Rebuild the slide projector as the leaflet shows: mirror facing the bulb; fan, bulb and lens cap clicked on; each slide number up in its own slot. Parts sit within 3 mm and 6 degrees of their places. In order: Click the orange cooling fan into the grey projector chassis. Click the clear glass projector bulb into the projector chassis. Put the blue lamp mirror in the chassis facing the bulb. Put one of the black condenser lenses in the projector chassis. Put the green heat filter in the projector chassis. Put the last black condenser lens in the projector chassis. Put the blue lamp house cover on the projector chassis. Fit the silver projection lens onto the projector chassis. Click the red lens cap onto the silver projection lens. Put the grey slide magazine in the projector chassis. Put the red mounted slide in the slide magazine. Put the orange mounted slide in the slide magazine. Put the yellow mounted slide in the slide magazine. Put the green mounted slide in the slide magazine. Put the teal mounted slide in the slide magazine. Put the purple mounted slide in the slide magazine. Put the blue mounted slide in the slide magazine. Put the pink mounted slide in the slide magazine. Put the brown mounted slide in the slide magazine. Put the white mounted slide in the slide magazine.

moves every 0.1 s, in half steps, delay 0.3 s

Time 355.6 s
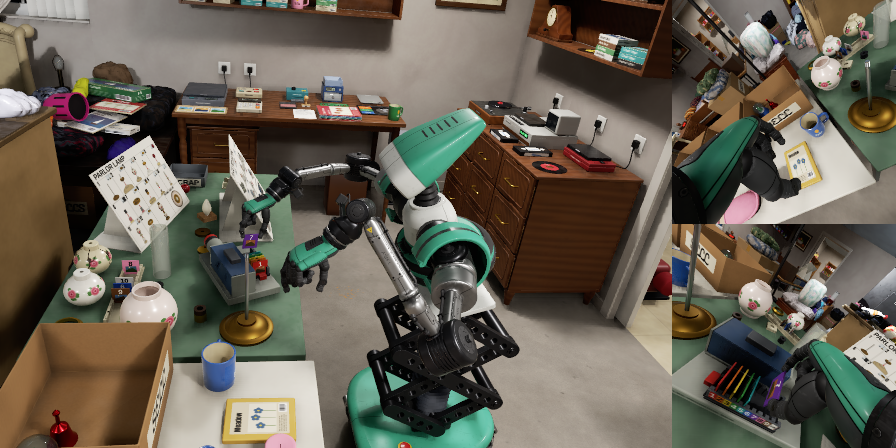C527 R452705617483596479417474450030t515515624i515575625m507545563r490542556l478542551e539674701 L498663488500600500599500515037t515489624i515417626m506457574r490460566l479461560e573673456

R503512500
R504508502
R504504502
R501506502500500497500
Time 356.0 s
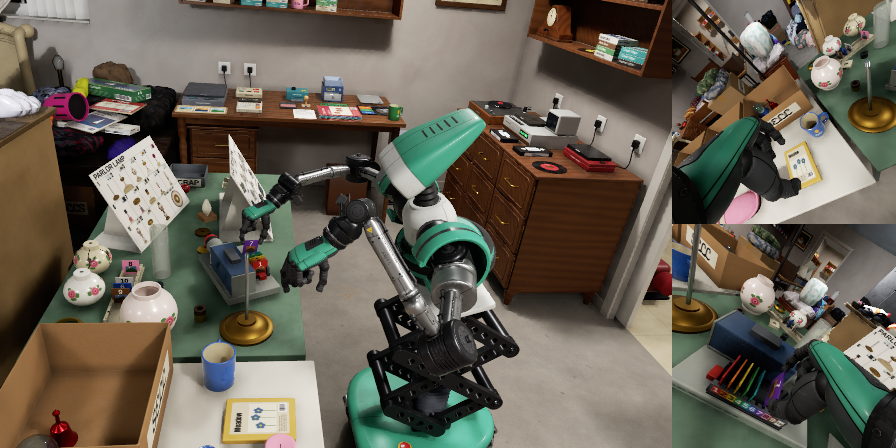C527 R452709617483596479417474450030t515515624i515575625m507545563r490542556l478542551e539675701 L498663488500600500599500515037t515489624i515417626m506457574r490460566l479461560e573673456

R499510498504500492500
R495516496507500490500
R492518496508500487500
R495518496506500488500
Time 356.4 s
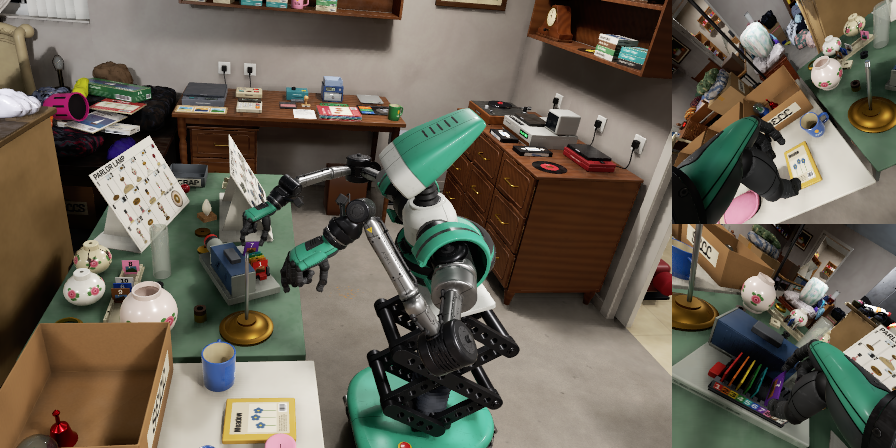C527 R453711617484597479417476450030t515515624i515575625m507545563r490542556l478542551e539675700 L498663488500600500599500515037t515489624i515417626m506457574r490460566l479461560e573673456

R496516498504500492500
R499512498505500496500
R500508500
hold
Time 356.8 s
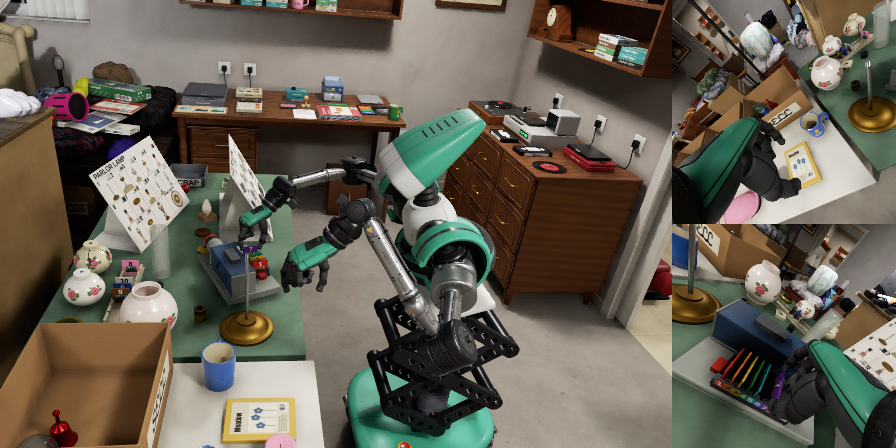C527 R451715616492598483415484449030t515515624i515575625m507545563r490542556l478542551e535677698 L498663488500600500599500515037t515489624i515417626m506457574r490460566l479461560e573673456

hold
hold
Rt500506499i501494499
R503500500t500499500i500499500
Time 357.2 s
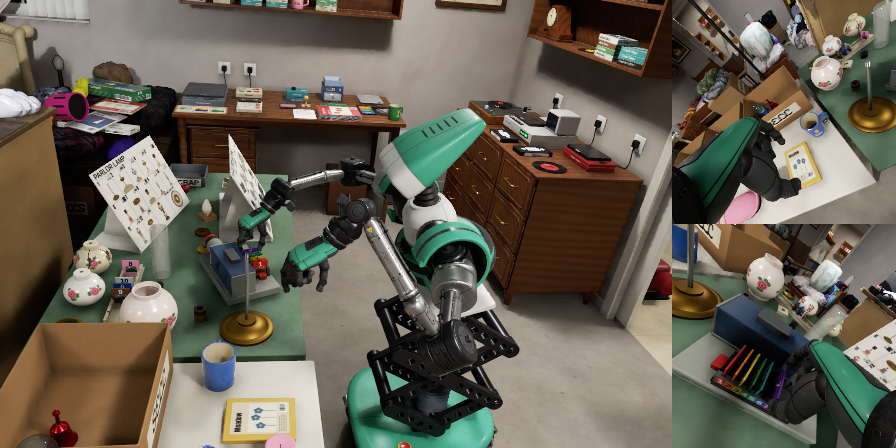C527 R451716616493599485415487449030t515515624i515575625m507545563r490542556l478542551e534677697 L498663488500600500599500515037t515489624i515417626m506457574r490460566l479461560e573673456

Ri500501500
R504498502t500498500i500501500
R501484502t500498500i500501500
R501464502i500501500
R497448500500502500500
